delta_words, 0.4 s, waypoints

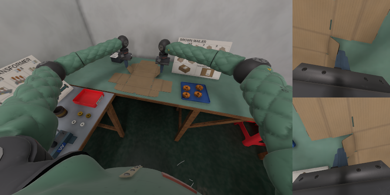R 134 486 747, 1 100 -1, -97 1 25, 0. L -183 486 829, -1 100 0, -97 -1 25, 0. Base. Camera 552, 0 75 67, 100 0 0

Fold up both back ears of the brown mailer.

R left 57 down 3 away 15 tipaway 1 tipleft 4 open 1 L right 57 down 3 near 13 tipnear 1 tipright 4 B500500500
